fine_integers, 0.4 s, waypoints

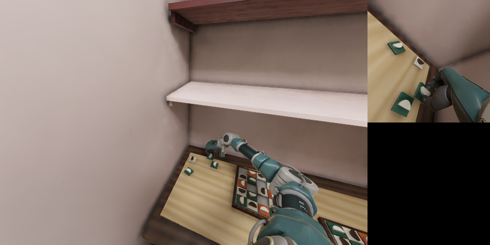R 518 -583 81, 10 -21 -97, 92 40 1, 5, tips 15 31 124, 16 59 125, 7 44 68, -10 40 61, -21 40 55. Base. Camera 126 -60 692, 70 -52 -49, -60 -80 0
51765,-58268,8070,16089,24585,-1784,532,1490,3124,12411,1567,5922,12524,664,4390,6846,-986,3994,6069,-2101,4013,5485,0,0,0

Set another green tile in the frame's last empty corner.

42929,-62572,8778,16276,24472,-1768,0,1581,4230,12118,1750,4810,12161,669,4396,6413,-986,4094,5769,-2147,4132,5176,-17,-6,0
